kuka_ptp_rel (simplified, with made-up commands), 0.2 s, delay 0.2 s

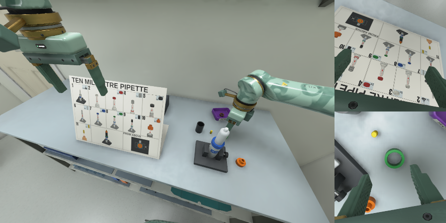R joints 104 46 -99 100 -120 100 -34, 520 -234 88, 0 0 -100, 84 -55 0, 58. L joints 157 53 -119 113 164 -116 91, 413 261 320, 0 0 -100, 1 100 0, 110. Torso joints 248. Base. Camera 186 8 485, 71 7 -70, 10 -99 0

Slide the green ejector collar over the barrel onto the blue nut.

R: PTP_REL {A1 -0.33, A2 -0.19, A3 -2.67, A4 -0.39, A5 0.86, A6 -4.19, A7 -20.38}
